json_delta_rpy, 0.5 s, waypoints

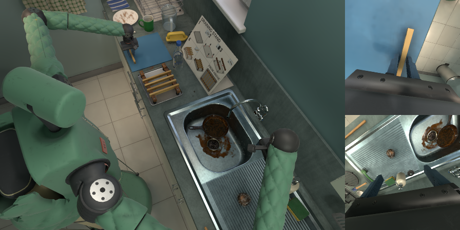R 683 -410 1221, 0 0 -100, 36 93 0, 110. L 565 681 899, 0 0 -100, -99 14 0, 22. Base. Camera 215 -485 2140, 25 42 -87, 86 -50 0

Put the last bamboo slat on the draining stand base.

{"right": {"position": {"x": 0.3, "y": 0.4, "z": -0.1}}, "left": {"position": {"x": 0.3, "y": 0.8, "z": 0.0}, "grip": 0.00}}
